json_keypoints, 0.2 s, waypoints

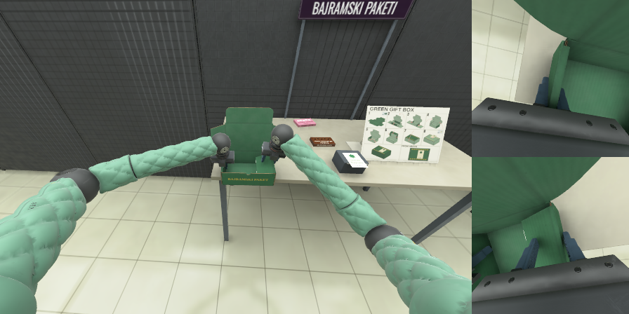R 812 -223 78, 36 8 -93, -14 -98 -13, 49. L 842 3 24, 33 -4 -94, -12 -99 0, 9. Base. Camera 148 -8 644, 78 -6 -63, -7 -100 0
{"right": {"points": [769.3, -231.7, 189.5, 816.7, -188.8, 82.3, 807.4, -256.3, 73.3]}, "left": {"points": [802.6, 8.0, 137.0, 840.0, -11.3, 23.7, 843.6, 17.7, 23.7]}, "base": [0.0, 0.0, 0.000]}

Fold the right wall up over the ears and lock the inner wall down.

{"right": {"points": [771.3, -218.9, 176.0, 816.2, -193.2, 63.4, 807.7, -254.8, 63.1]}, "left": {"points": [801.2, 9.1, 130.9, 840.1, -8.7, 18.1, 843.4, 16.0, 18.1]}, "base": [-0.1, 0.0, 0.000]}
